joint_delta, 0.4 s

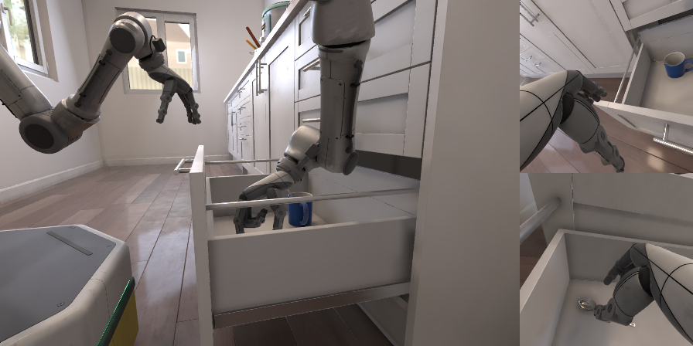R joints 49 58 -103 66 -48 68 64, 378 -379 91, -37 -18 -91, -46 89 1, 24, tips 14 22 134, 17 78 136, 7 47 80, -11 43 71. L joints 27 -2 -52 118 -14 -115 53, 484 -48 340, 0 0 -100, -100 0 0, 104, tips 9 10 133, 25 -112 135, 7 -113 135, -11 -113 131. Torso joints 347. Camera -10 -636 308, 83 53 -18, 54 -84 -2

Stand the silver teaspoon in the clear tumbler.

R441442500407505481445500t500500500i500500500m500500501r500500500
